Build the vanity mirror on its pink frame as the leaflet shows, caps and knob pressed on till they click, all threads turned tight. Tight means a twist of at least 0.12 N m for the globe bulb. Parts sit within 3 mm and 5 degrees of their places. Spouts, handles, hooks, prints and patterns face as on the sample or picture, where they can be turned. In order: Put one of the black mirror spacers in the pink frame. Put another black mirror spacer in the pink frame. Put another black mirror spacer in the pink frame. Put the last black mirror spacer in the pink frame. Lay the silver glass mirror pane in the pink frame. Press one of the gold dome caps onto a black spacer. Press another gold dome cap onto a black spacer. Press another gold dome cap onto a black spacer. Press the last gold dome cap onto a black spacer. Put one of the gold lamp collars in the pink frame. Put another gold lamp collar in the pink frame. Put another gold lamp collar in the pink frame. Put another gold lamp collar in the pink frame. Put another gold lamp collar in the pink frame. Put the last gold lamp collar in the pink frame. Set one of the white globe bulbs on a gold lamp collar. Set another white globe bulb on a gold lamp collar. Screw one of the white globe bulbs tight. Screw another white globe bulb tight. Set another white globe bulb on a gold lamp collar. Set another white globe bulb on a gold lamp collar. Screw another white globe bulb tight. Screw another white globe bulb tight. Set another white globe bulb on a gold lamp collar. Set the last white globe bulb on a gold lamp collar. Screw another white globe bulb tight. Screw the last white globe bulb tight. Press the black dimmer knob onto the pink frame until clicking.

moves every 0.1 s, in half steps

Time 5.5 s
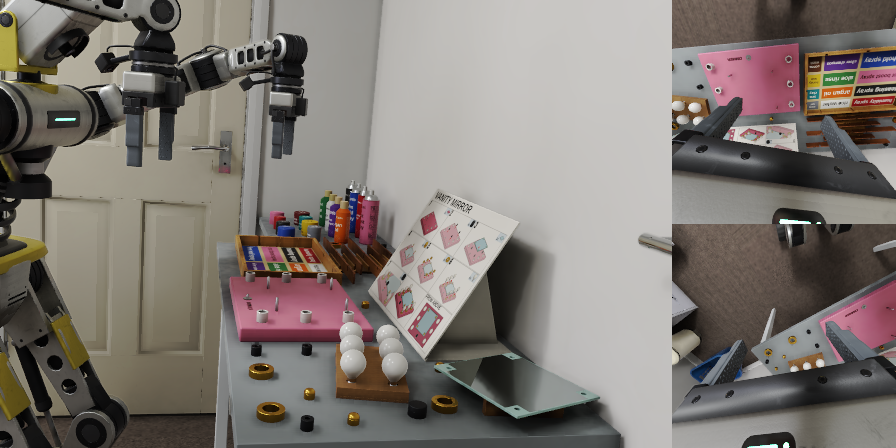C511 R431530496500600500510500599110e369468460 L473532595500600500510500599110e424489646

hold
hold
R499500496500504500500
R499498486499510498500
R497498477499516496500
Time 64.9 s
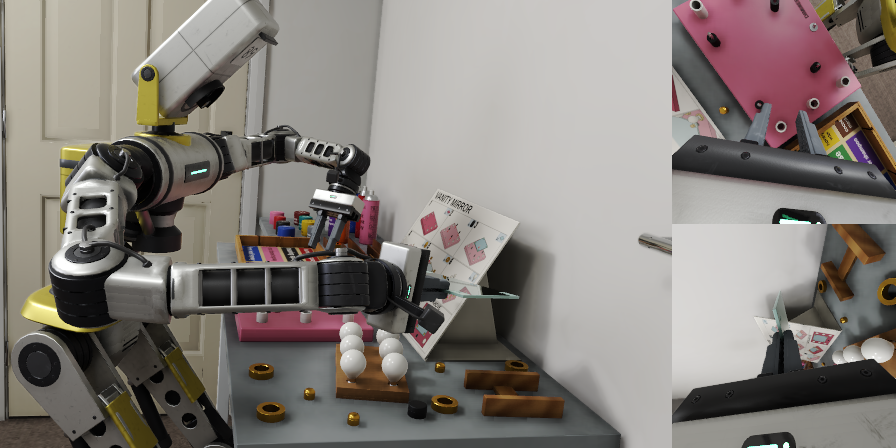C511 R543563473567517572489599487003e434559431 L497582599473588461417500556036e465532676

R498496504
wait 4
R500496500
hold
hold
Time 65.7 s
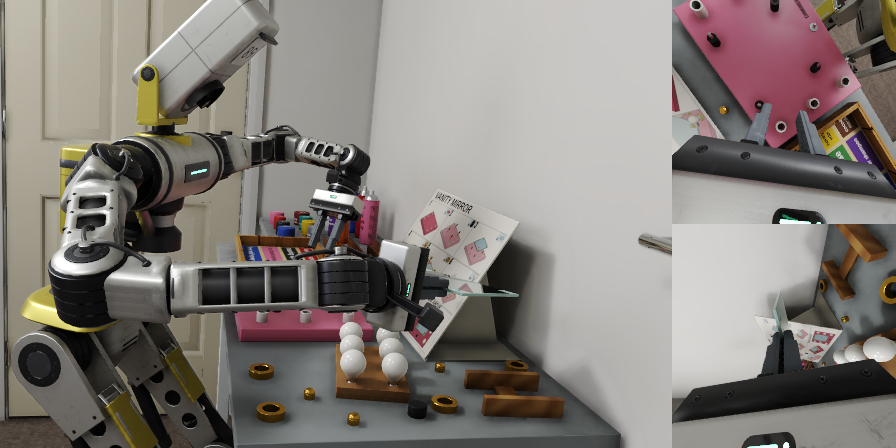C511 R543563473567517572489599488003e434559431 L497582599473588461417500556036e465532676

hold
B495500502
B483500509
B467499518
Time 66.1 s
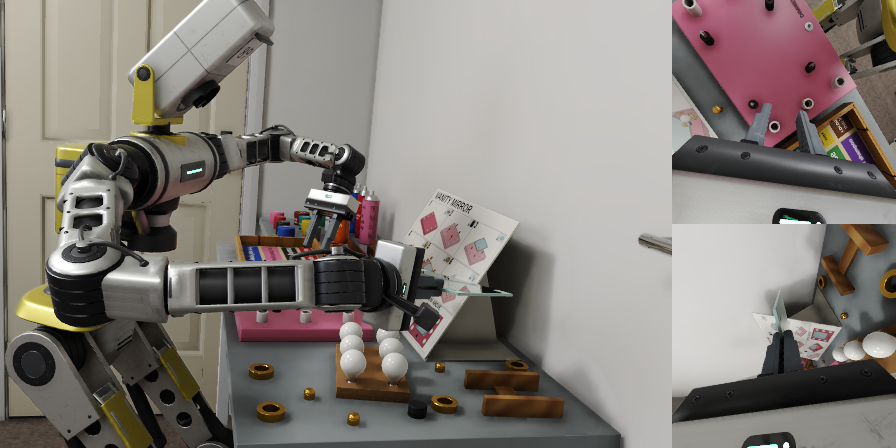C511 R540563476566517573489599487003e432559432 L492582601474588460416499554036e461532677

B456499524
L496498501 B453499526
R500498500503498500500 B460499522
B474500515
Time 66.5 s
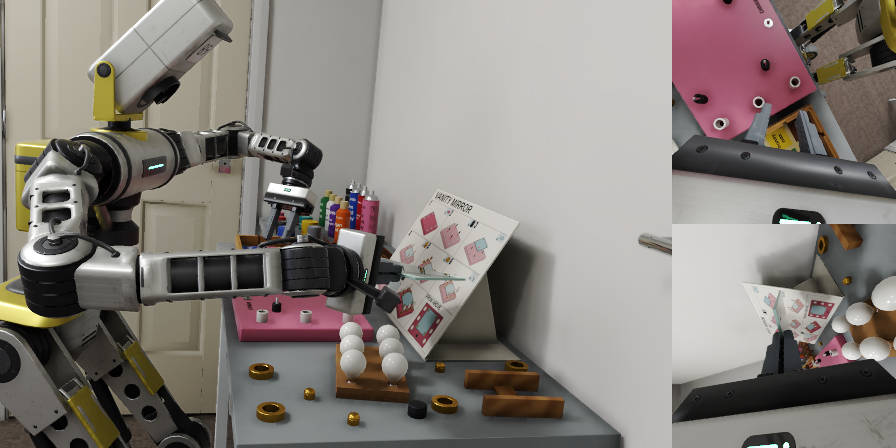C511 R526563488560517578490599487003e423559436 L469582610477588458412500548036e433532683

B488500505
B488500494
B475500484
B459501477
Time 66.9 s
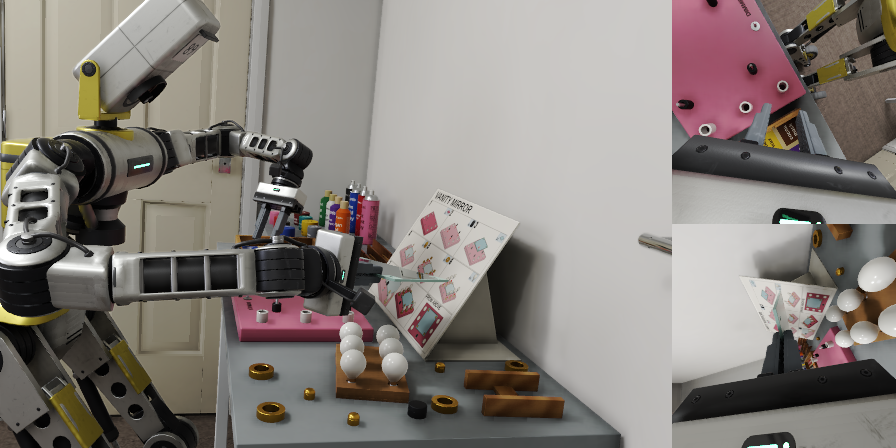C511 R517563486562517577489599487003e414559437 L463582608475588459414499550036e427532683

R493494498502502499500 B452501475
L500500500 B456501477
B468501484
R503500503 B485500492
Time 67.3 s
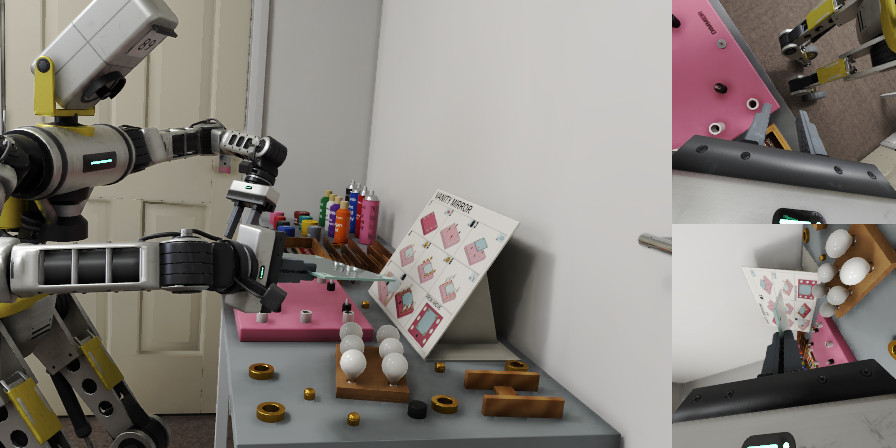C511 R494563480567517572489599488003e387559437 L448582606473588460417500556036e417532682

hold
hold
hold
hold
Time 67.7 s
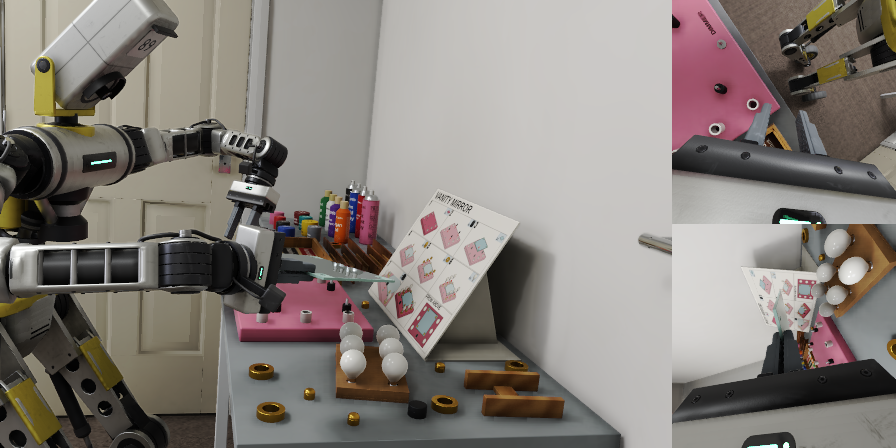C511 R495563480567517572489599488003e386559437 L449582606473588460417500555036e417532682

hold
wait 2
R501498504
R506496511502502499500
R509492521
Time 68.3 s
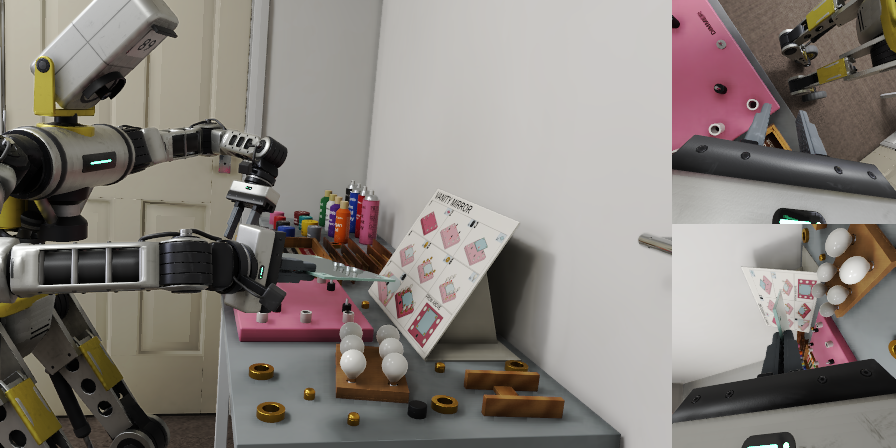C511 R496563481568517572489599488003e386559437 L449582606473588460417500556036e417532682

R513490528503504500500e511490501
R515488534503504500500e513484500
R515486537502506499500e513484500
R514486540502506499500e514486502
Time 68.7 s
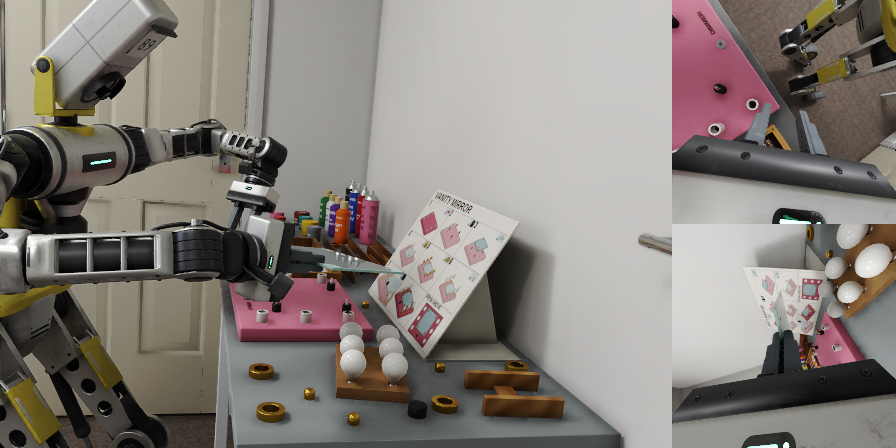C511 R499561488570517569488599488003e389556437 L449582606473588461417500556036e417532682

R513486541503506500500e517480502
R511486540503506500500e516474500
R510486538502506499500e516472500
R507486538502506499500e517470502
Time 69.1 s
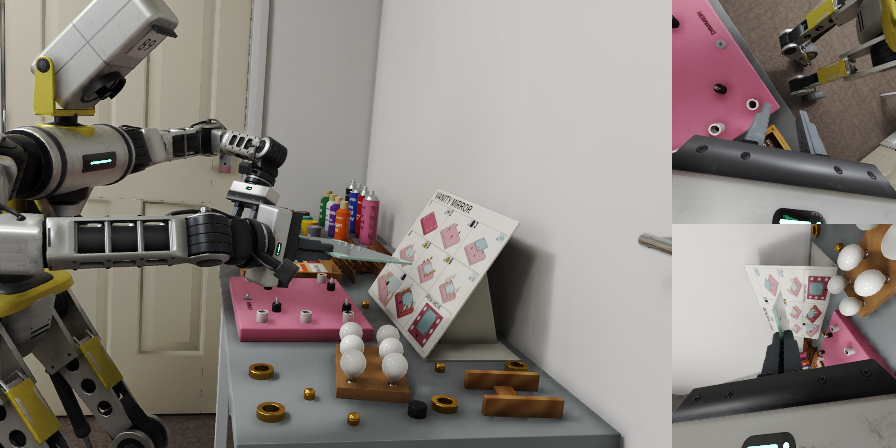C511 R501558495573516566488599489003e393550437 L449582606473588460417500556036e417532682

R506488536502504499500e514468502
R504488533502504499500
R504490533502506499500
R502488534502506499500e518452506 Le500502500
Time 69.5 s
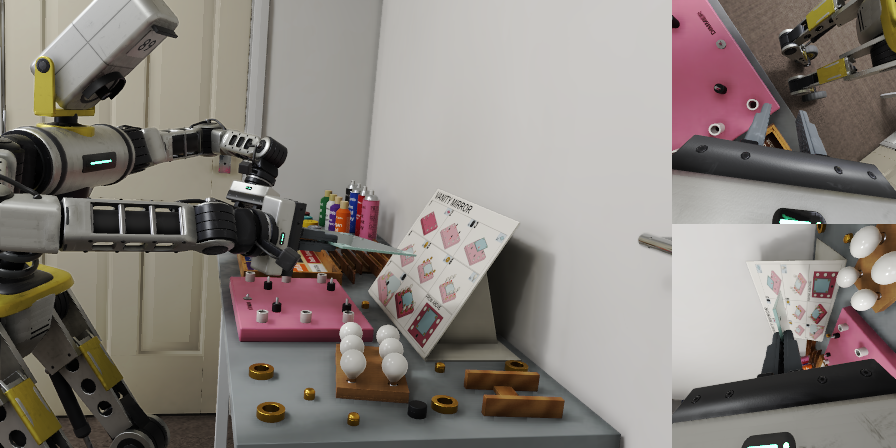C511 R503556504576516562488599490003e396543438 L449582606473588461417500556036e417532682

R502488537502508499500
R501488540500510500500
R498490542503508500500e521464514
R495490542503510500500e521484514
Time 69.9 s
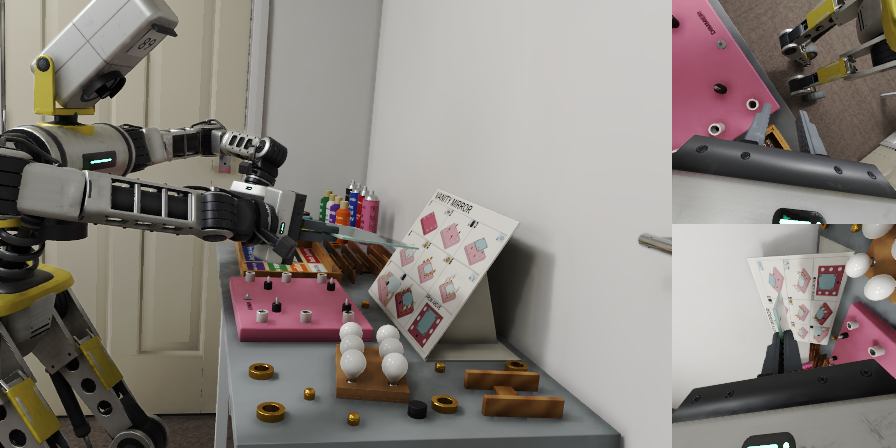C511 R503554512581516557487599491003e401532440 L449582606473588461417500556036e417533682

R492492548502512499500e519506511
R487496554500514500500e523532512 Le500496500
R481500556502514499500e526554513
R475504551502516499500e525566516 Le500496500
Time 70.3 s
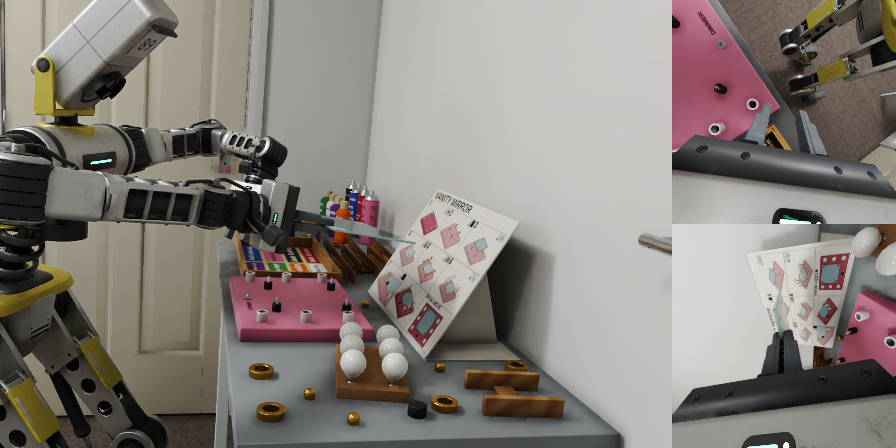C511 R501554523586516548486599492003e406536443 L449582606473588460417500556036e417532682

R469510548502516499500e525570521
R466510543502516499500e524558524
R462514539503516497500e522552524
R460516533503514497500e520548528
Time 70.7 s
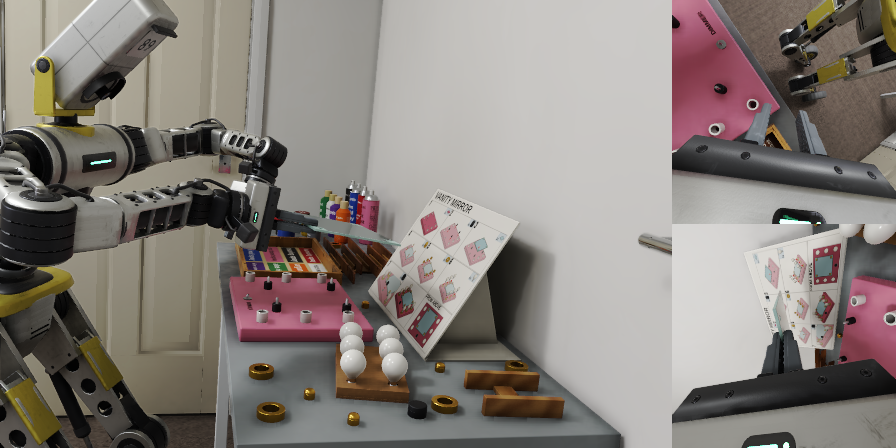C511 R494557533592516536485599494003e411549448 L449582606473588460417500556036e417532682

R457518527502512499500e516542526
R455520521502512499500
R454520516502512499500
R458520511502510499500
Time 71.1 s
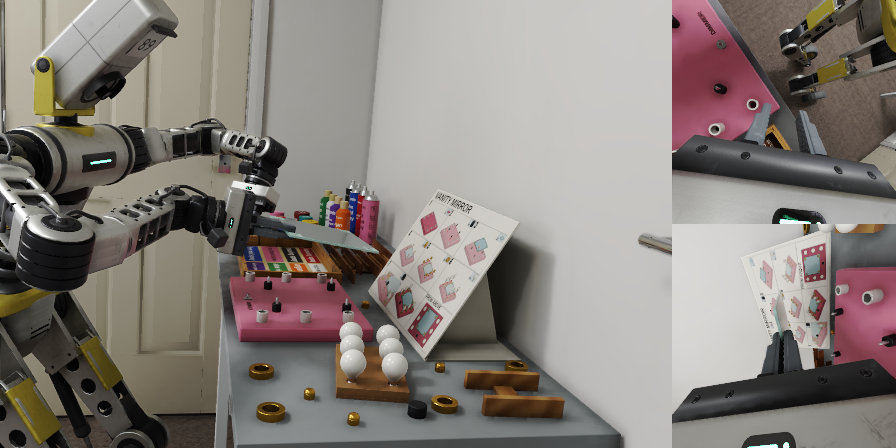C511 R484561537595516527484599496003e414557453 L449582606473588460417500556036e417532682

R462516507502508499500e508514517
R467514504502506499500e505508509
R473510504502504499500e503508507
R480510501
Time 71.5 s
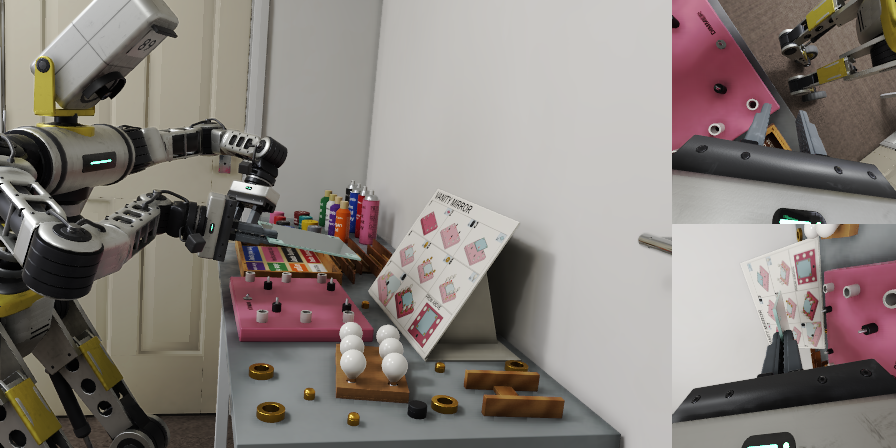C511 R477565539596516522484599497003e415560455 L449582606473588460417500556036e417532682

R487504500500502497500
hold
hold
hold
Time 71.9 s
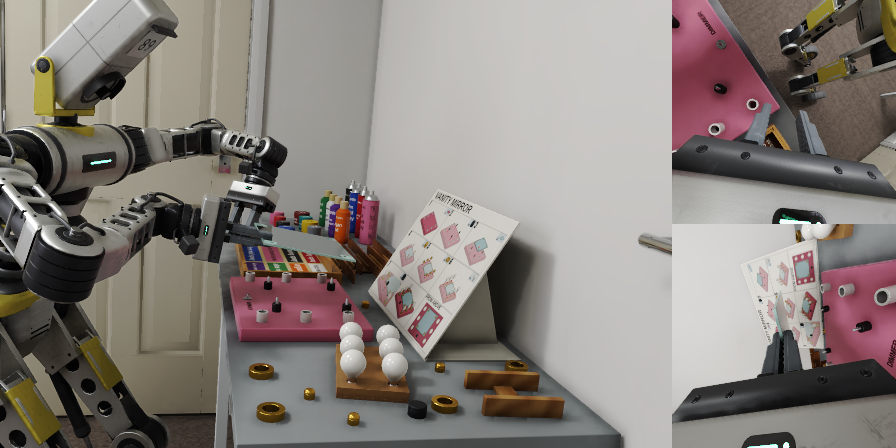C511 R475565539597516521485599497003e415561455 L449582606473588460417500556036e417532682

hold
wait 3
R503508510
R504520525 L502498499500498500500
R507534541500502500500 L514492492498488501500
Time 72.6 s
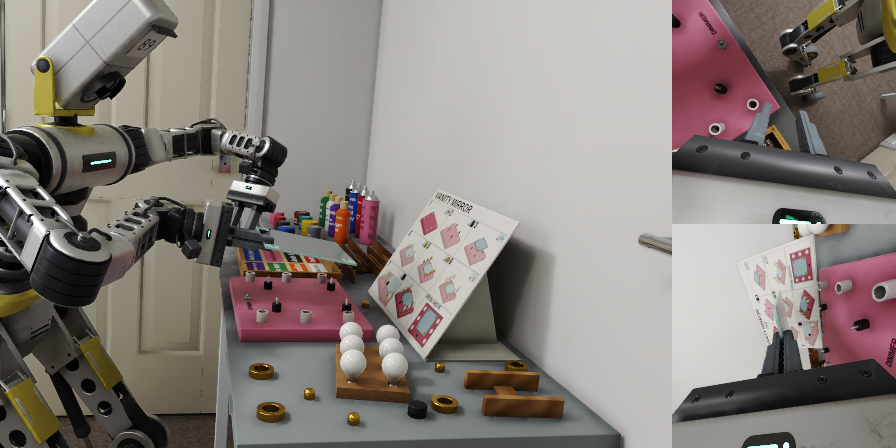C511 R476569542597516521485599497003e417563458 L450581605474588460416500554036e417532682

R509542549 L527482483498478501500
R510548554e524530552 L535476477498470501500
R507546551 L540472473496464501500
R504542540 L544470472496462501500
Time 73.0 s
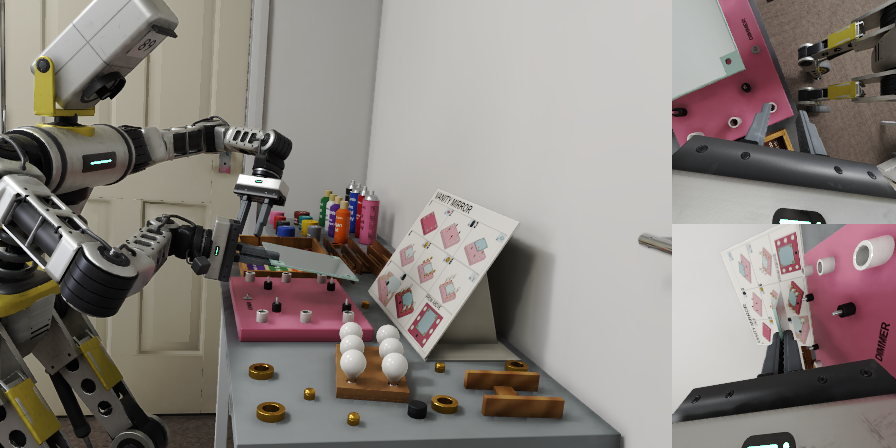C511 R478579553597516520484599496003e422569469 L458576600483587453406500533036e419531681

R504538527 L544470472496462501500
R501532514 L544472472497462500500
R499524506 L543472473497462500500
R498516501 L543470473496462498500
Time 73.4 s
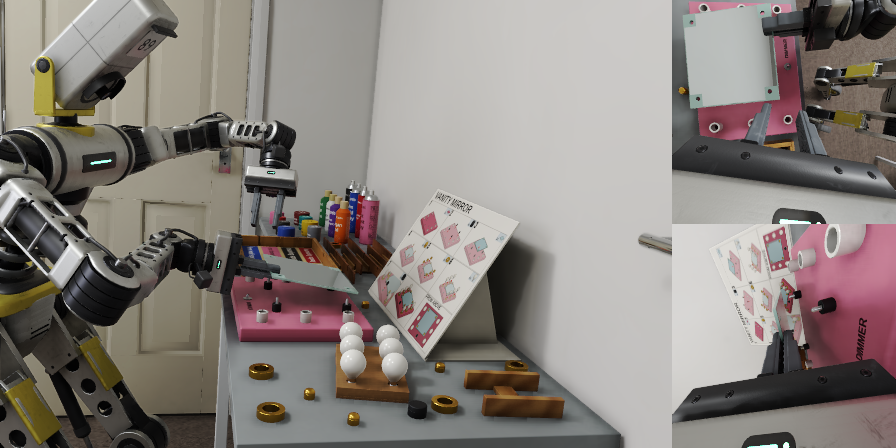C511 R478586556597516520484599496003e422574473 L467570594497585448400500505036e423528678

R500510500 L544470472494464499500
L544472472494464499500
R502502499 L543472473496462498500
L541470472496462498500e516472482
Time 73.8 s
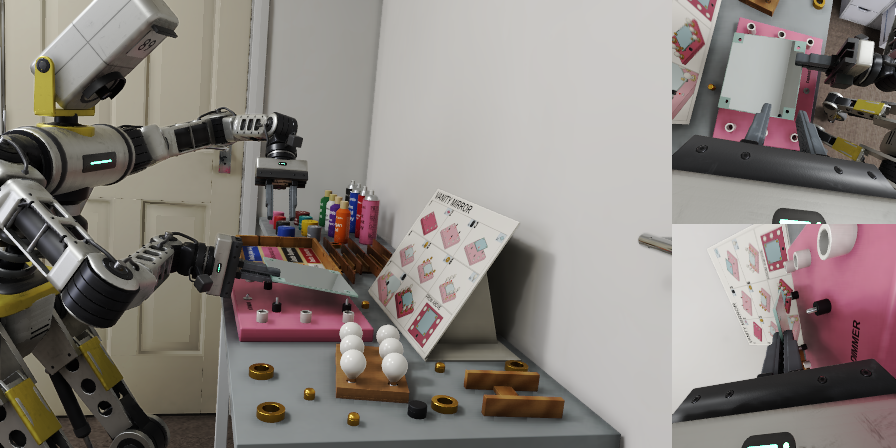C511 R479587556597516520484599496003e421575473 L476564588513583446403500477036e426525675

L543470470496462498500
L544472472497462500500
L541472475497464500500
L534476478497470497500
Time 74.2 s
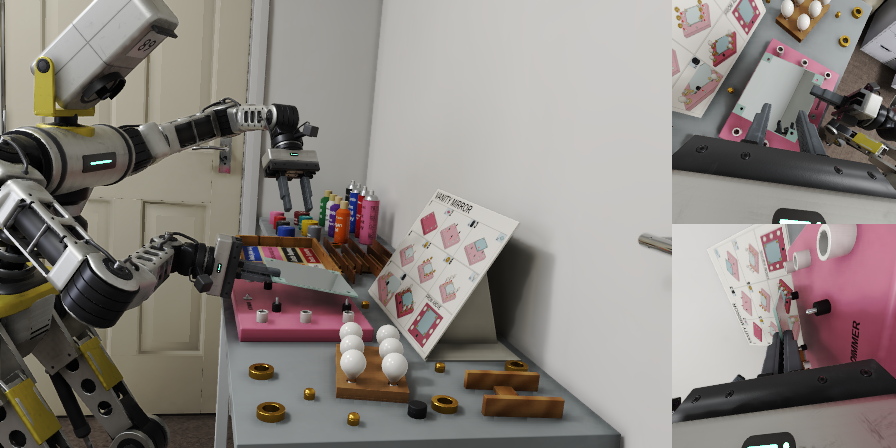C511 R479587556597516520484599496003e421575473 L486557582527582450412500452036e431518670

L526482484497478497500
L514490492499488498500
hold
hold
L500500500500500500500
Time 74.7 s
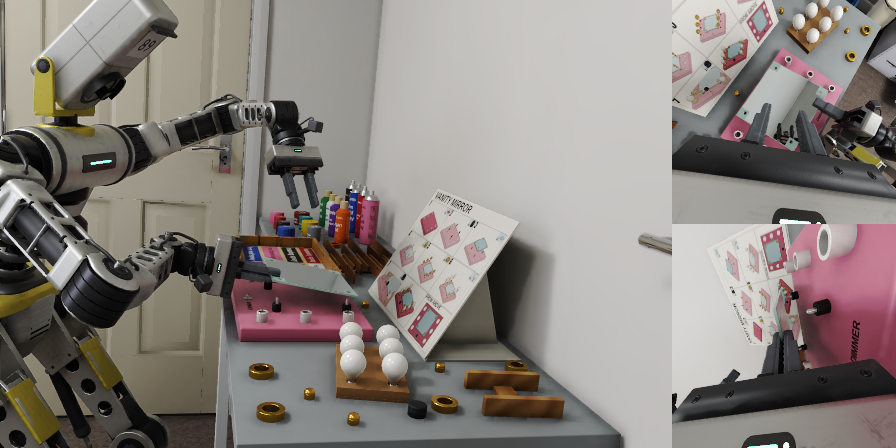C511 R479587556597516520484599496003e421575473 L488556580532582452416500445036e432516668

hold
hold
R498502501
R496504501
R497508500
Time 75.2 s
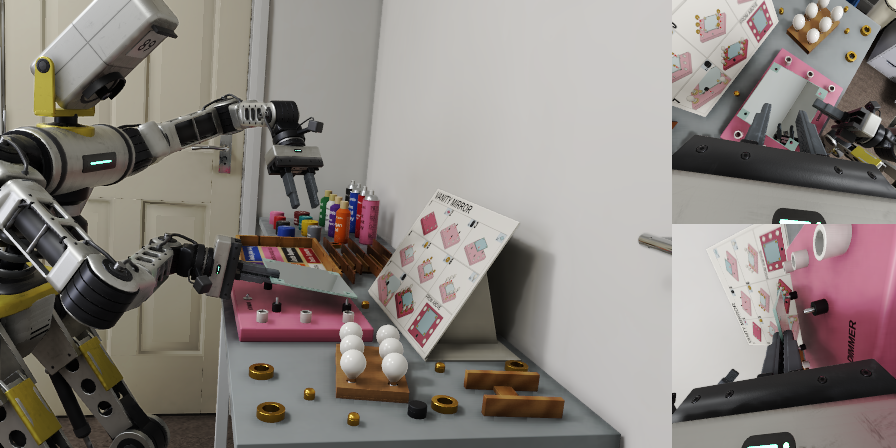C511 R478587556597516520484599496003e421575473 L488556580532582452416500445036e432516668

R500508500
R500510500
R498510501
R500512500
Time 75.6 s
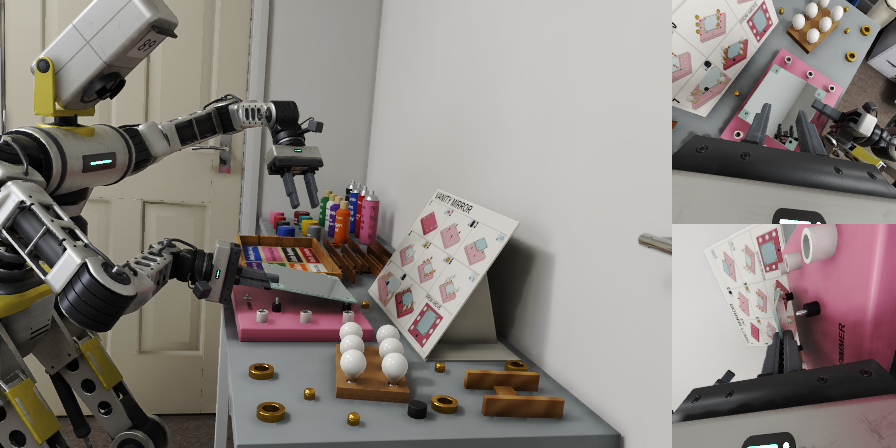C511 R478590556597516520484599496003e421576473 L488556580532582452416500445036e432516668

R500510500
R500508500
R500506500
hold
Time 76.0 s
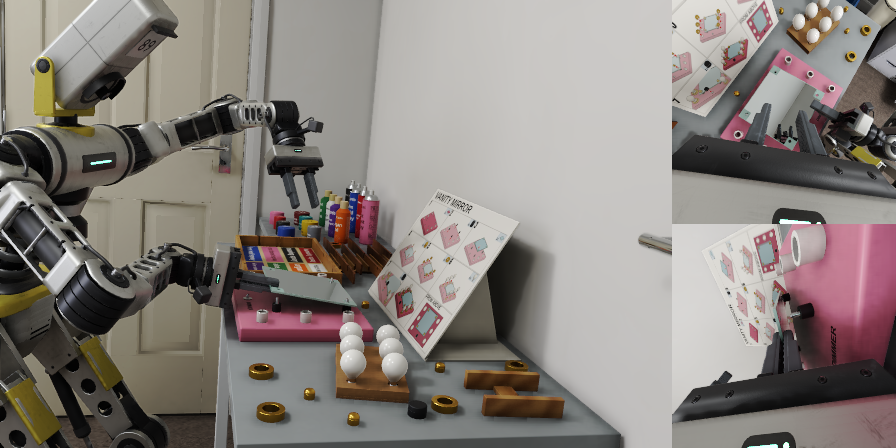C511 R478592556597516520485599497003e420577473 L488556580532582452416500445036e432516668

hold
hold
hold
R500502500501500502540
R500502500501500502540
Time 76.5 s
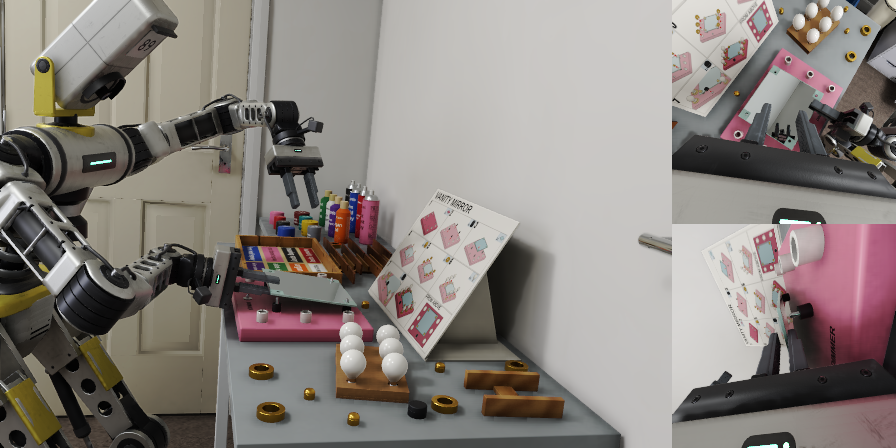C511 R478592556597516520484599497028e420577473 L488556580532582452416500445036e432516668

R500500500500500500540
R500498500500500500518
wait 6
R500502500
hold
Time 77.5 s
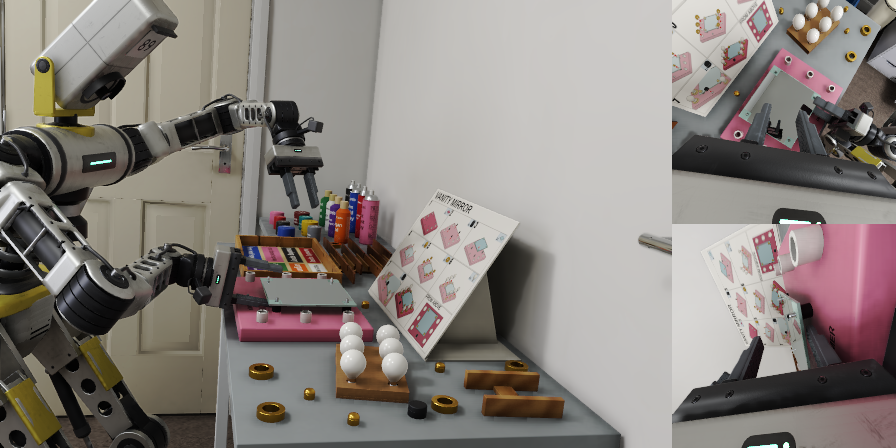C511 R478592556597516520484599497060e420577473 L488556580532582452416500445036e432516668

hold
R485498497e499496496 L497502518501504502500
R471496493e497498493 L491504540503512503500
R464492493e492502491 L487506567505518503500
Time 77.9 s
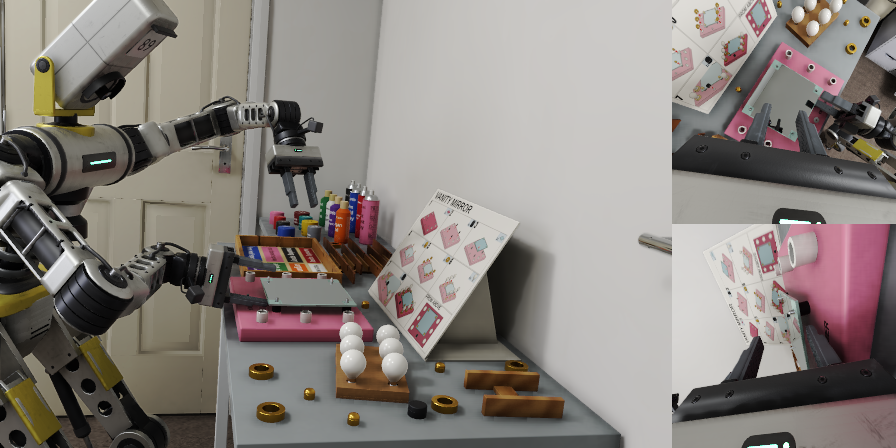C511 R475592555597516520484599497060e419577472 L487556584529582451414500449036e430517670

R462488492e492504491 L484510585508524504500
R468476492e497498493 L483510596508528504500
R475462494e503492495 L483510596508530504500
R483448498e510484497 L485508589508526504500
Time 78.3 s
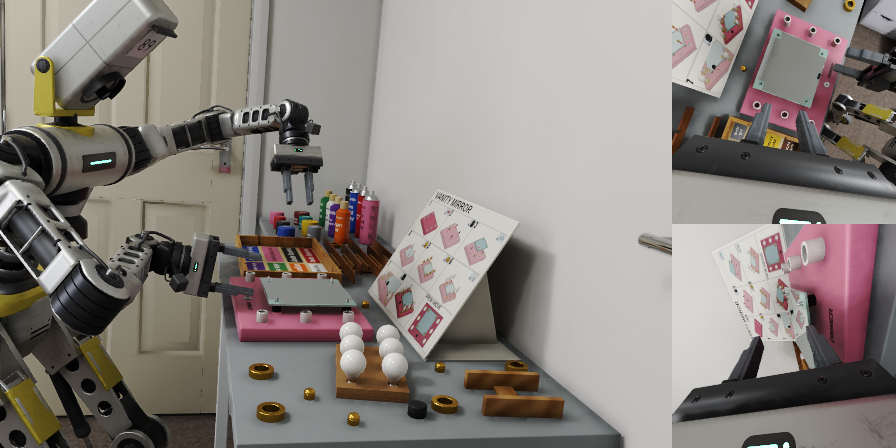C511 R468585554597516520484599497060e419577471 L484558606516586452405500469036e422524678

R487444497 L486508575507522502500
R493452498 L490506554506516501500
R494468499 L493504536504512502500
R497484500 L497502518
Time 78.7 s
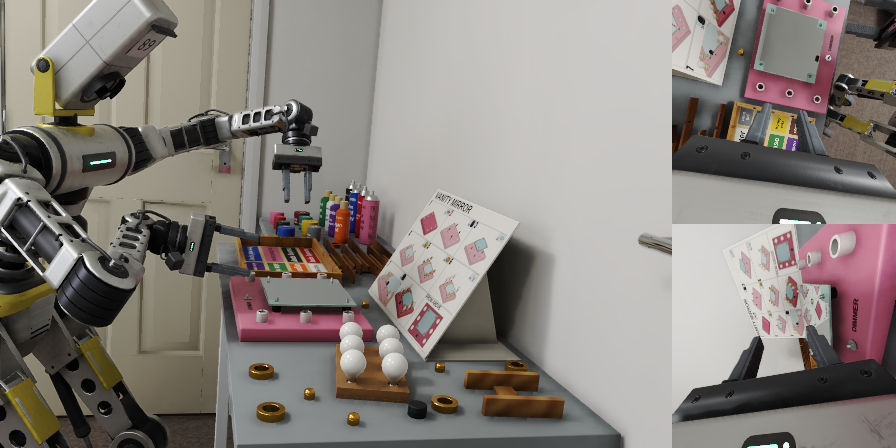C511 R466576553597516520484599497060e421574471 L482559617510588453402500479036e417527681

hold
hold
hold
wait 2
R504498499499500498500
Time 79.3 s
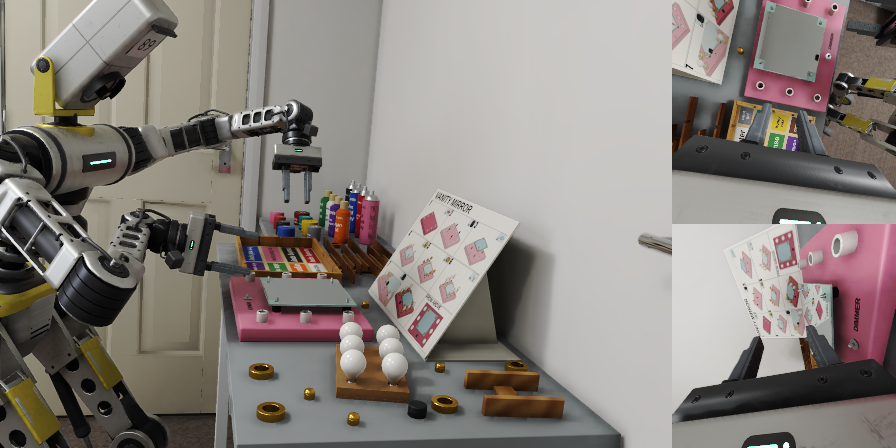C511 R466576553597516520484599497060e421573471 L482559617510588453402500479036e417527681

R513494497498498494500
R523486494498498488500
R532478489500498484500
R541472485498496478500
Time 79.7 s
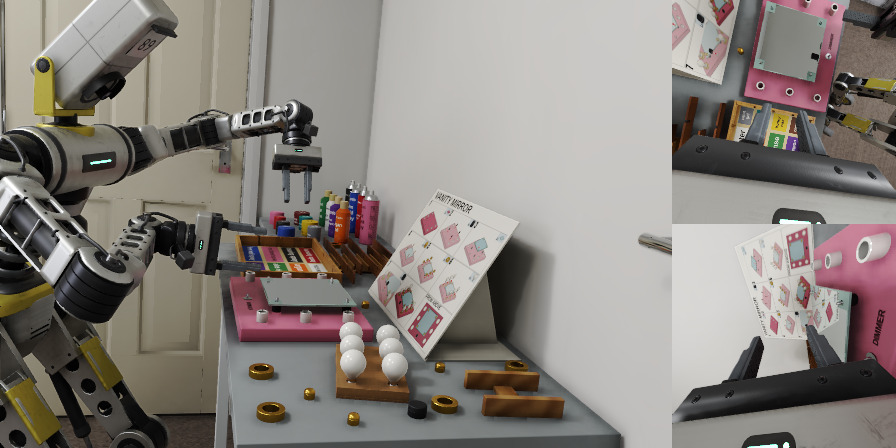C511 R472573552597507521494600496060e421571468 L482559617510588453402500479036e417527681

R549464478494494474500e486482467
R554460472491492469500e483480463
R558458466485490466500e479476458 L500500500
R558458461478488464500e476472455
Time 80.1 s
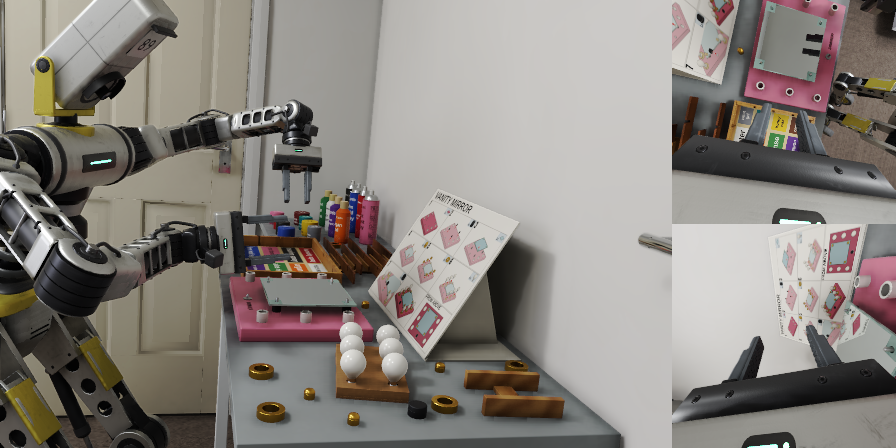C511 R482565546596489527514598489060e417567460 L482559617510588453402500479036e417527681

R556460455471488464500e474468455
R554468446464488468500e470464453
R552478437455488472500e464464452
R551494426448490477500e460466453
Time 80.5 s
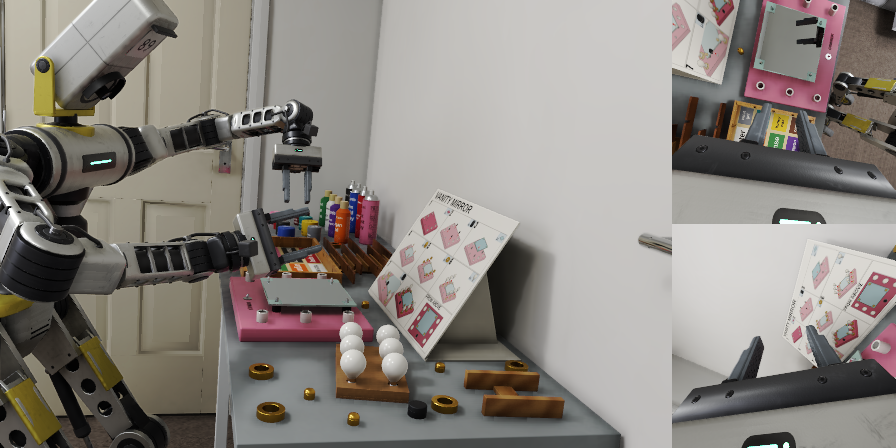C511 R495558532587476542541583462060e411559450 L482559617510588453402500479036e417527681

R549508411442492485500e458464457
R547522393437498492500e449466456
R542534374436502500500
R536544353436508510500
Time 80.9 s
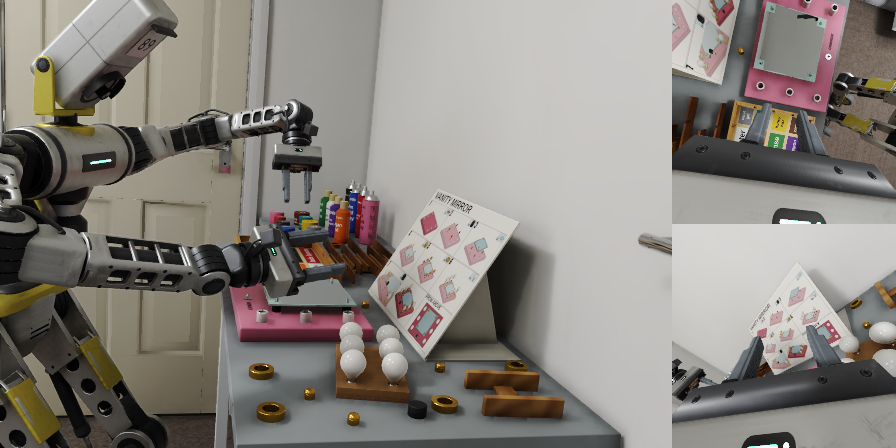C511 R505563507586495550544555429060e400552441 L482559617510588453402500479036e417527681

R528546334439514516500
R516544323442520521500
R501546314446524526500
R489536311453526528500
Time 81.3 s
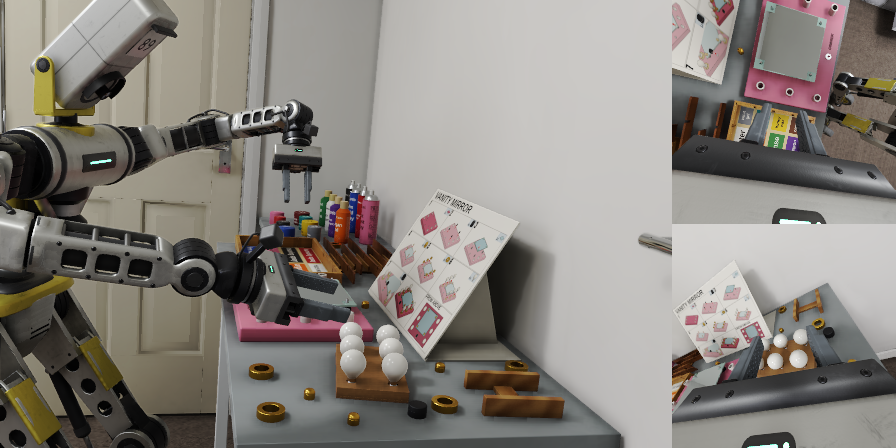C511 R507573468591528531524526406060e389546435 L482559617510588453402500479036e417527681

R477530318460528527500e457484485
R467524334466528525500
R463518355475528523500
R464512382481524518500
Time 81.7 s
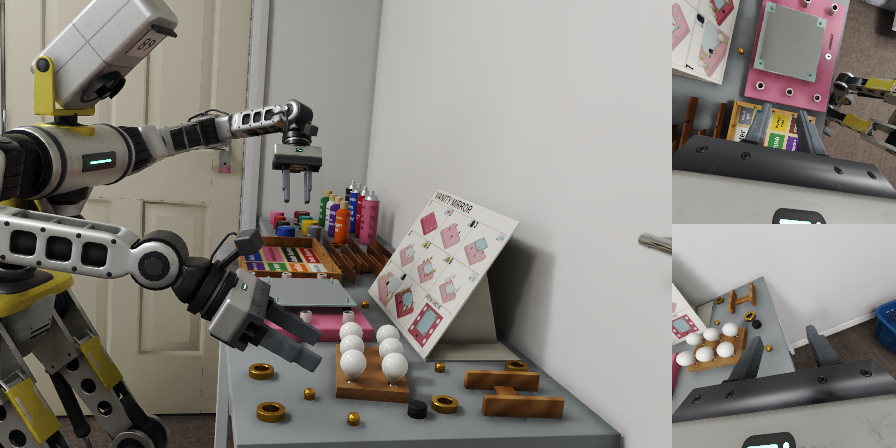C511 R499577434587549504501506400060e380543433 L482559617510588453402500479036e417527681

R468508413486518514500
R476504442490512510500
R489500473
R497500493498502501500
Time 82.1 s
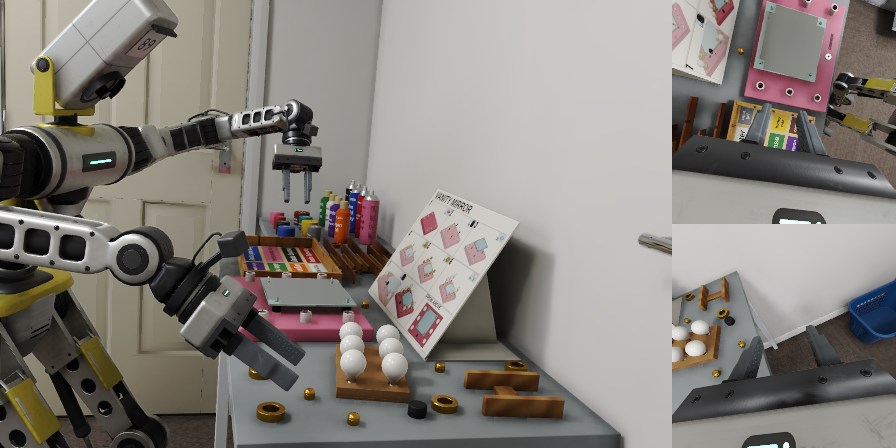C511 R495578424584554495494500400060e377542432 L482559617510588453402500479036e417527681

hold
hold
R510510515501500507475
R521520532501500514500
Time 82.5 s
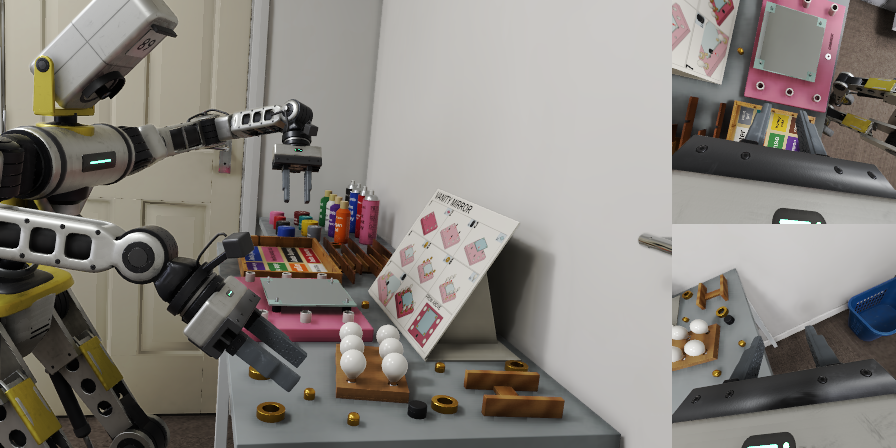C511 R496579426582557495494500400042e378542432 L482559617510588453402500479036e417527681

R534532552502500522500
R543540566501500527500
R549546576501500533500
R550546578502500534500
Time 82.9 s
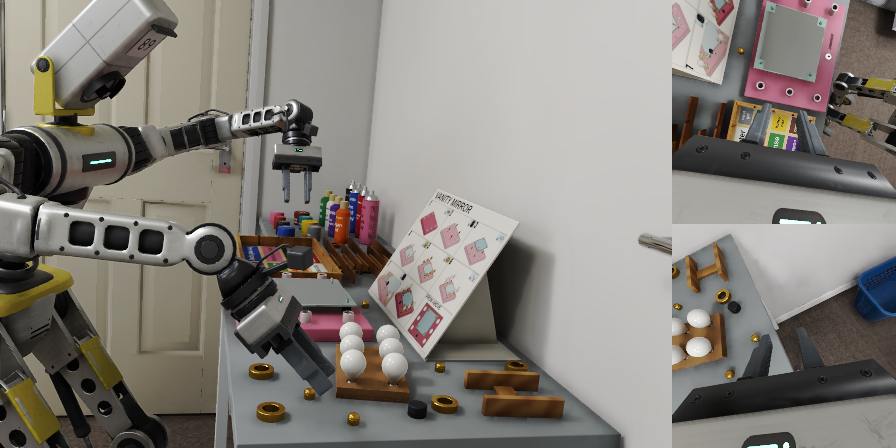C511 R506588440568573496494500400035e394543437 L482559617510588453402500479036e417527681

R547546575501500533500
R545542569501500530500
R537538555500500526500
R525534541501500520500
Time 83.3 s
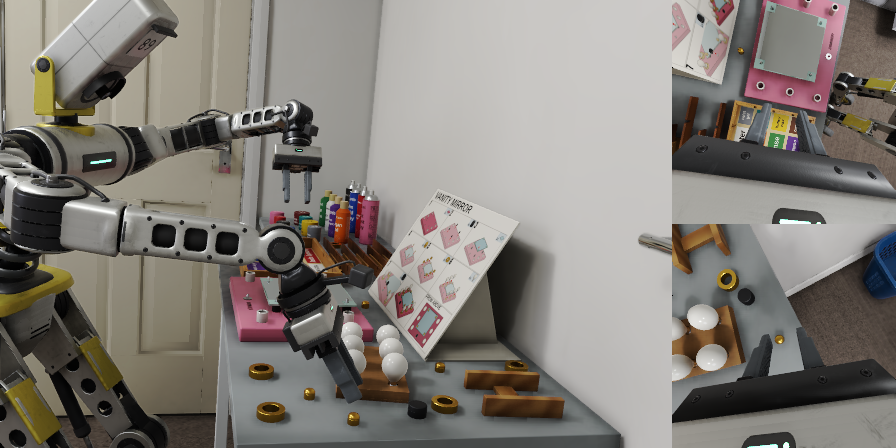C511 R515597454551586497494500400035e413544449 L482559617510588453402500479036e417527681

R514532524502500512500
R506528511501500504500
R501520502
R499510498
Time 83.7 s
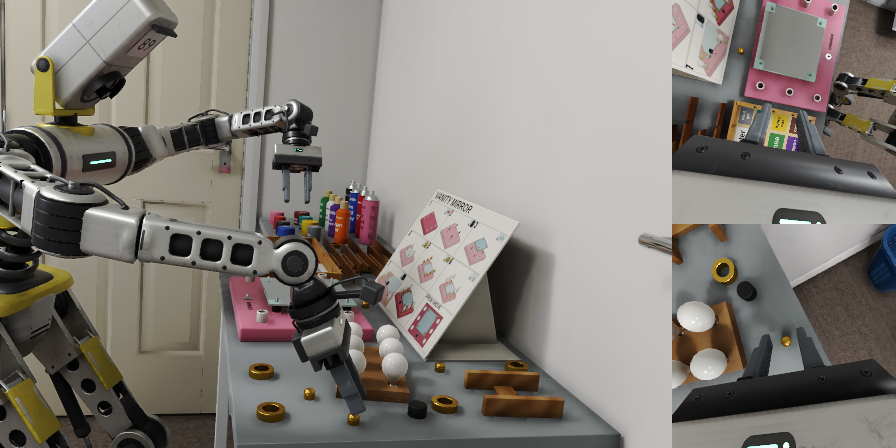C511 R516602456548588497494500400035e418546454 L482559617510588453402500479036e417527681

R500504500
hold
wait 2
R497508500
R496516501
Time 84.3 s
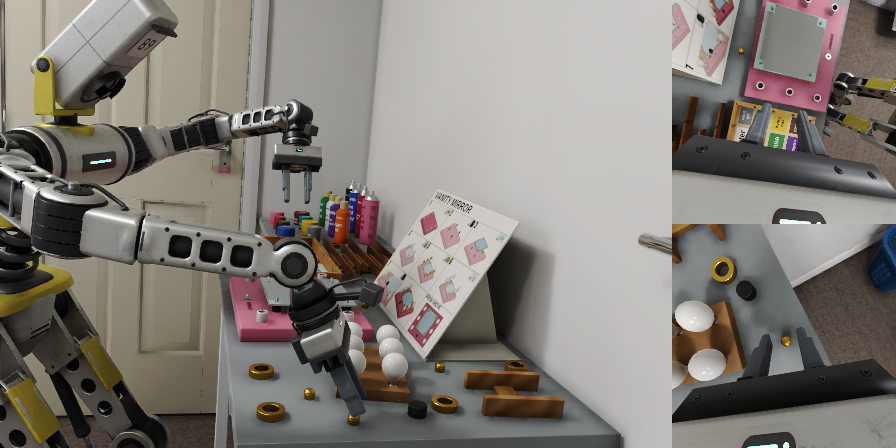C511 R516603456548588497494500400035e418546454 L482559617510588453402500479036e417527681

R497520500
R500518500
R500514500
R500508500
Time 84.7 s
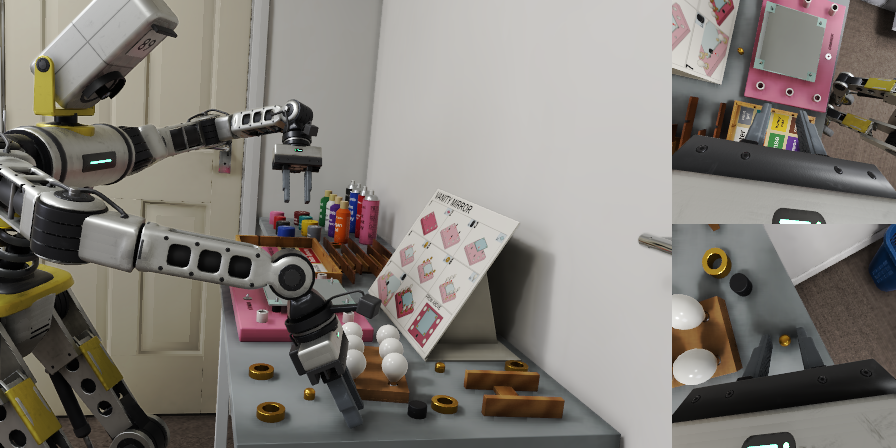C511 R515607456548588497494500400035e418548454 L482559617510588453402500479036e417527681

R500504500
hold
hold
hold
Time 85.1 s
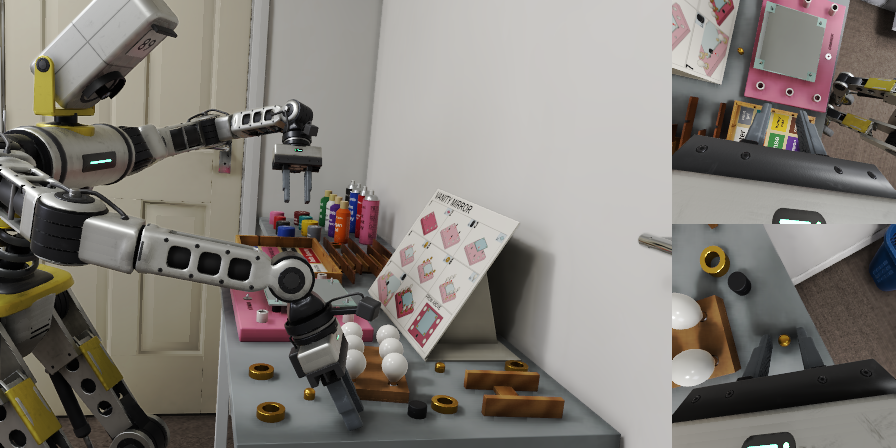C511 R515607456548588497494500400035e418548454 L482559617510588453402500479036e417527681

R500498500500500500465
hold
R500500500
hold
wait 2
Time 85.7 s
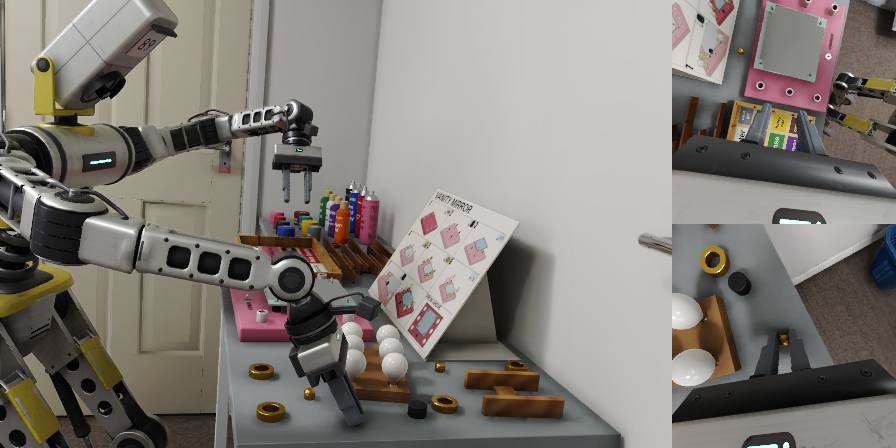C511 R515607456548588497494500400015e418548454 L482559617510588453402500479036e417527681

R500480500
R500458500500498500500
R501432502500494500500e497464493
R501416507500490500500
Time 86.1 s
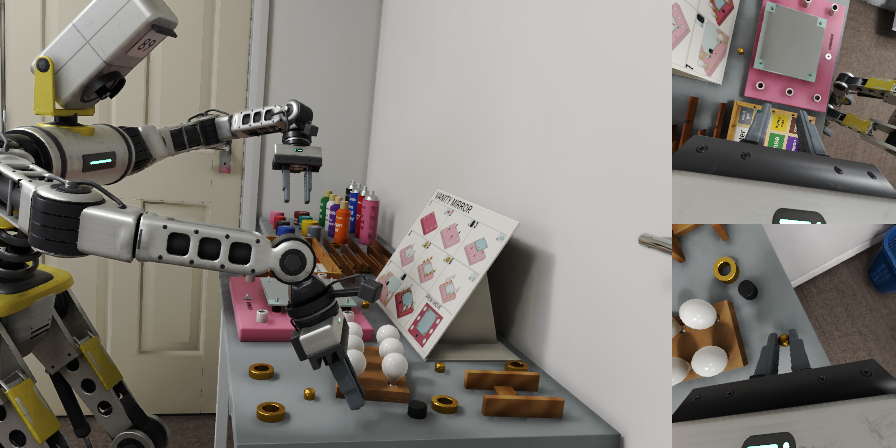C511 R515601456548588498495500400015e417544453 L482559617510588453402500479036e417527681

R499410521498488501500
R499418540500488503500
R499438565501488502500
R498460584500486500500
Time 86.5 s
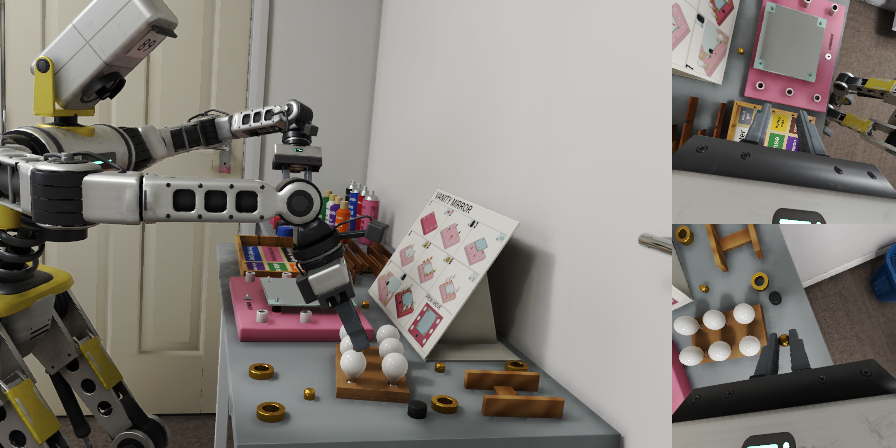C511 R515583462548588502504500400015e418537453 L482559617510588453402500479036e417527681

R498484597500486500500
R499500604500488500500
R497508605500488500500
R497508605502486499500
